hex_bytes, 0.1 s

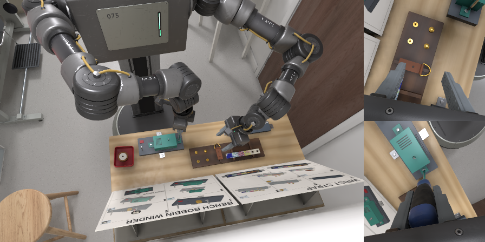R 37 828 382, 0 100 0, 16 0 99, 29. L 215 909 352, -41 91 -11, -26 0 97, 60. Base. Camera 1002, 5 90 44, 100 -5 0

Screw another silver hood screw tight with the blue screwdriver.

8008008007FF8035DEFC9800800800800800800756800800800
